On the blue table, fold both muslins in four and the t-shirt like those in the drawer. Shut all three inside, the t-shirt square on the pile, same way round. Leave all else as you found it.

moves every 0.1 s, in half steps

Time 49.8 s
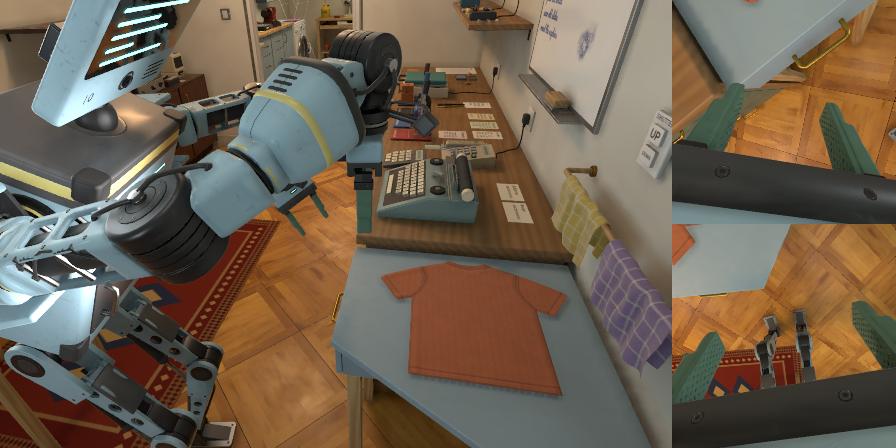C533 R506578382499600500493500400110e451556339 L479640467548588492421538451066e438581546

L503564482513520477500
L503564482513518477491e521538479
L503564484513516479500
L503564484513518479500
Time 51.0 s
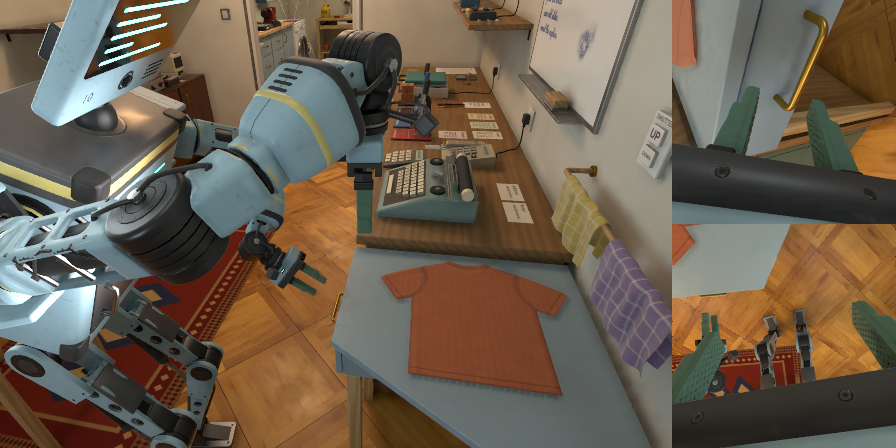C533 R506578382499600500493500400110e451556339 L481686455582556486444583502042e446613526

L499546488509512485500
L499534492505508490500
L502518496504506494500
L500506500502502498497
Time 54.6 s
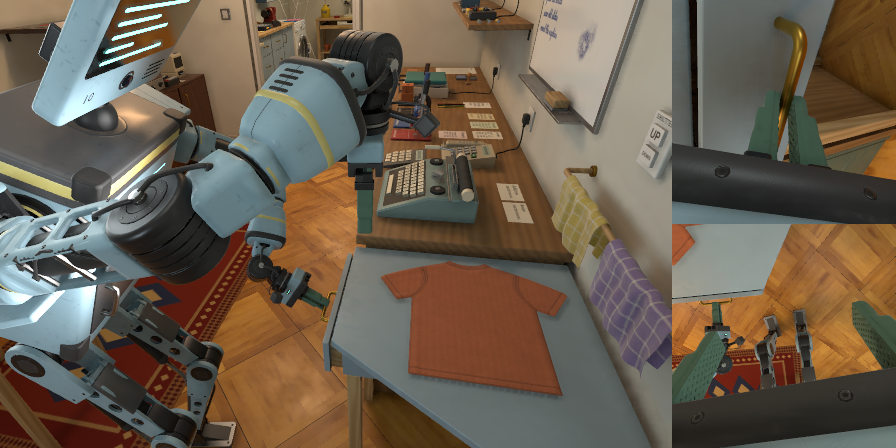C533 R506578382499600500493500400110e451556339 L484700453585550483451587509009e443623521

L454496507
L454494507e475514520
L452494509
L452494509
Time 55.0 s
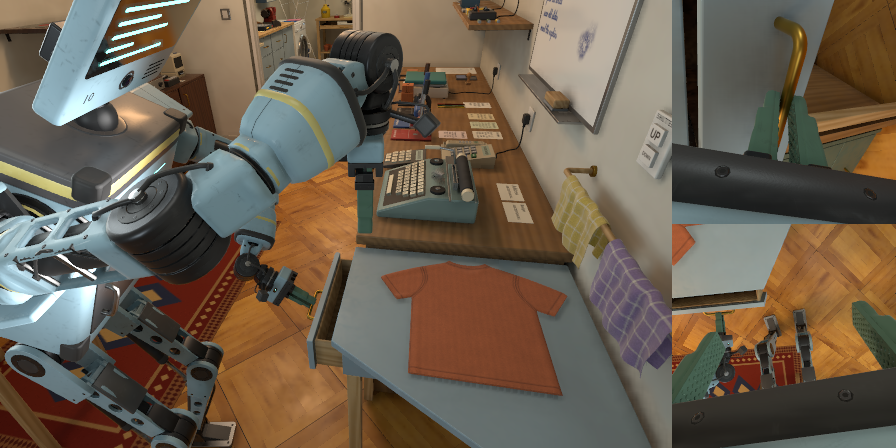C533 R506578382499600500493500400110e451556339 L474700455585550483451587509009e438626525

L454494507
L454494507
L452494507
L452494507
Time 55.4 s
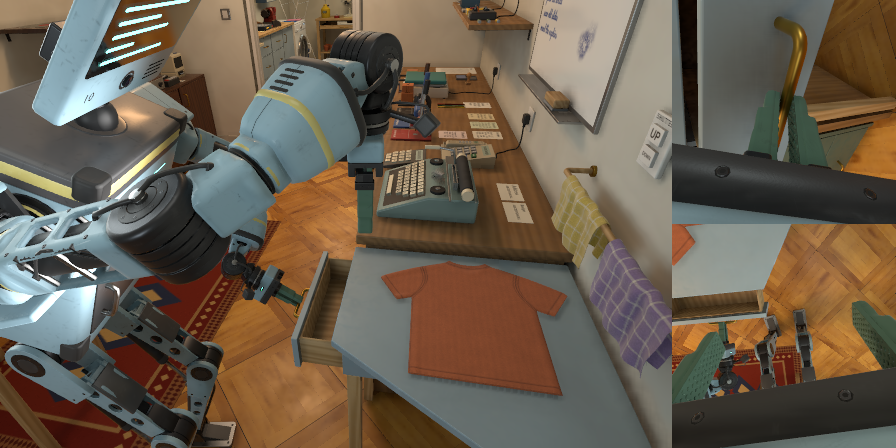C533 R506578382499600500493500400110e451556339 L465700457585550483451587509009e434628527

L452494507
L452494507e469514518
L452494507
L452494507
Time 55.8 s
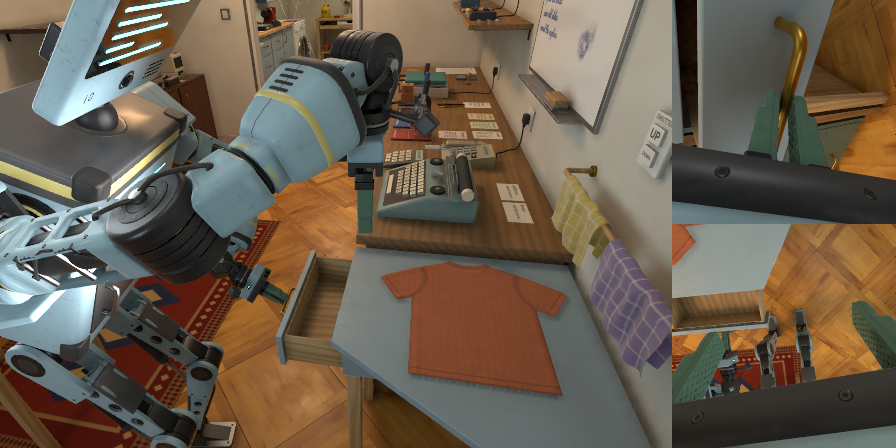C533 R506578382499600500493500400110e451556339 L455700459585550483451587509009e428631530

L452494507
L452494507
L452494507500500500500
L452492507e465514516
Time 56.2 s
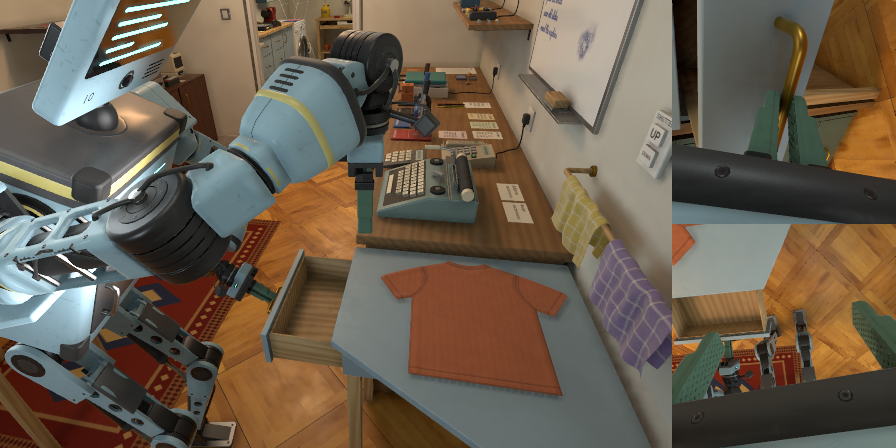C533 R506578382499600500493500400110e451556339 L445700461585550483450586509009e424634532

L454492507e465512514
L458492507
L466492504
L474492504
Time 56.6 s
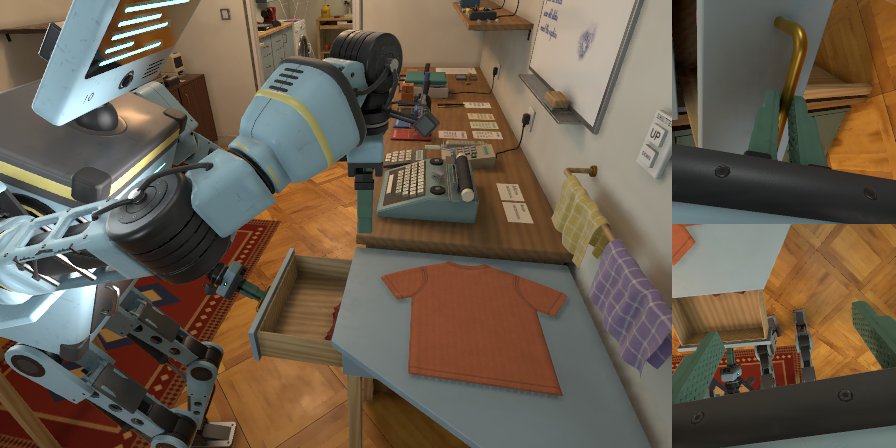C533 R506578382499600500493500400110e451556339 L438700463585551483450586509009e418636534

L484492501
hold
hold
hold
E504509
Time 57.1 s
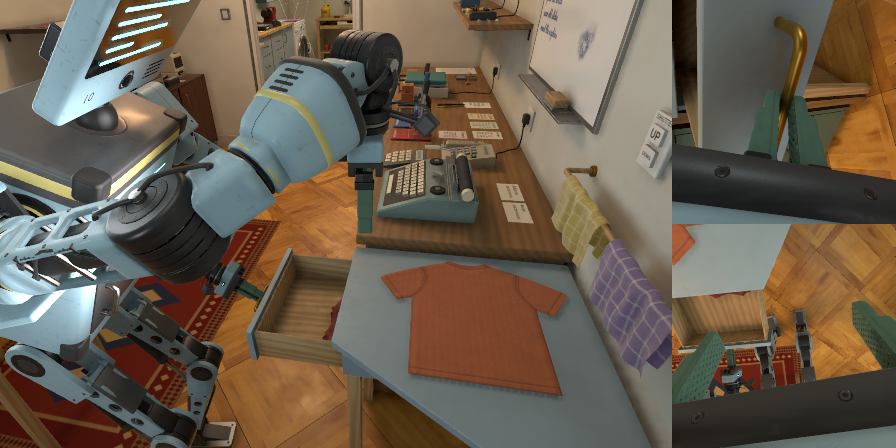C533 R506578382499600500493500400110e451556339 L437700463584551483450586509009e417636534

E515532
E528562
E538584
E539587
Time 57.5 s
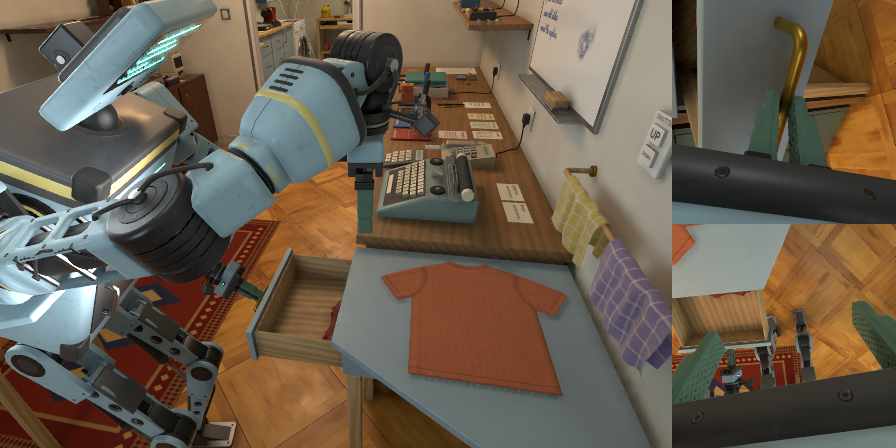C533 R506578382499600500493500400110e451556339 L437700463584551483450586509009e417636534

E530567
hold
hold
hold
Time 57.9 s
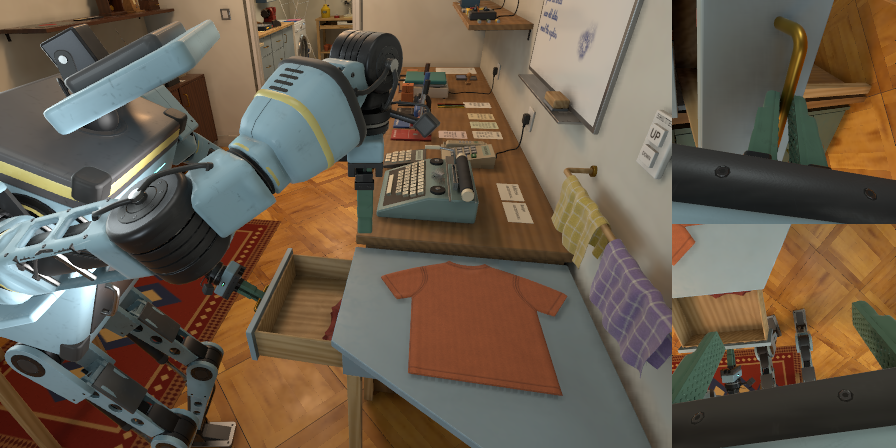C533 R506578382499600500493500400110e451556339 L437700463584551483450586509009e417636534

hold
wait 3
E499492
E496469
E493439
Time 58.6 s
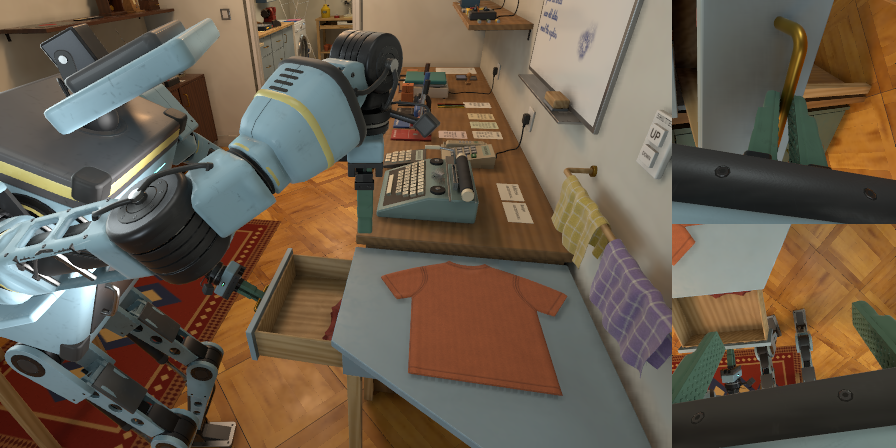C533 R506578382499600500493500400110e451556339 L437700463584551483450586509009e417636534

E490418
E490418
E493440
hold
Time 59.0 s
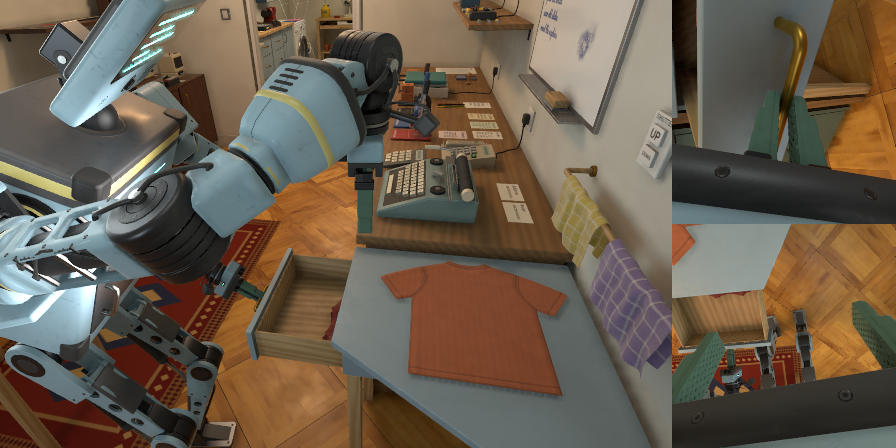C533 R506578382499600500493500400110e451556339 L437700463584551483450586509009e417636534

hold
hold
hold
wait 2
L492492499
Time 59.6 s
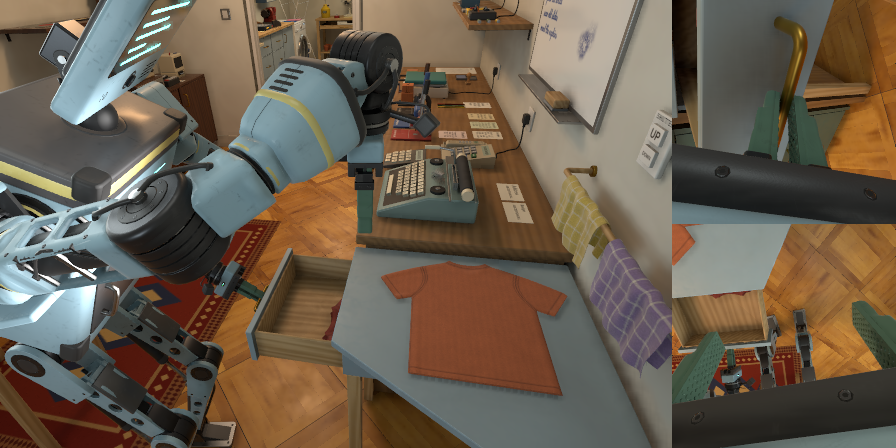C533 R506578382499600500493500400110e451556339 L437700463584551483450586509009e417636534

L486492501
L480492502
L476492502e479506506
L472492503e473506510
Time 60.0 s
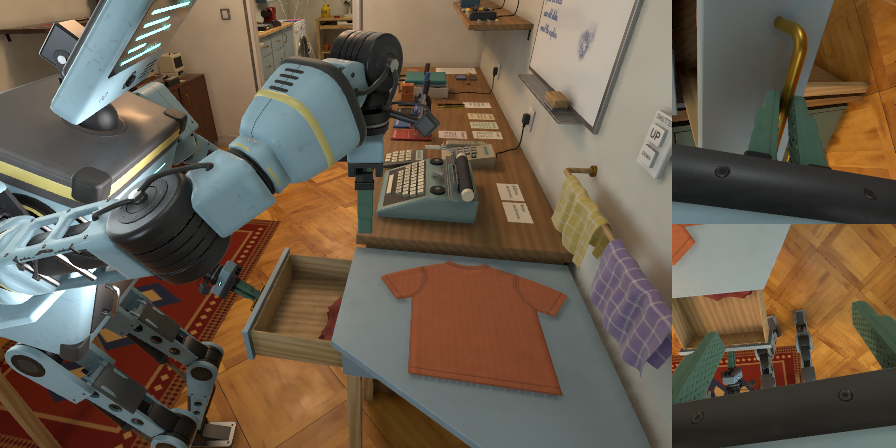C533 R506579382499600500493500400110e451556339 L434700464584551483450586509009e415637535

L470492503e473506510
L470492503
L470492503
L470492503
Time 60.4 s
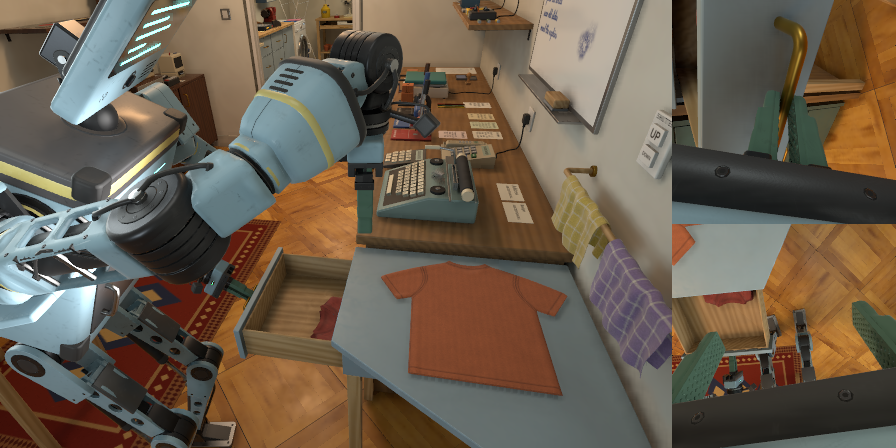C533 R506579382499600500493500400110e451556339 L428700465585551483450586509009e410638536

L470492503e475504508
L470492503e471504509
L470492503e473504508
L470492503
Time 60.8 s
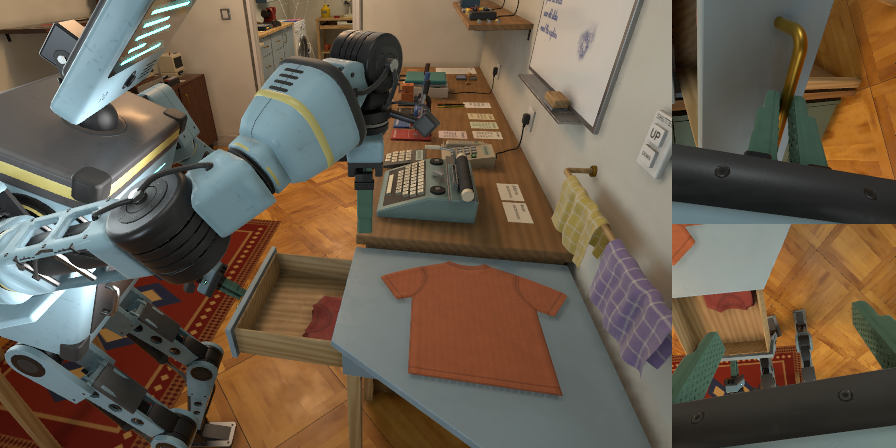C533 R506578382499600500493500400110e451556339 L423700466584551483450586509009e405639538

L470492503
L470492503
L470492503
L470492503
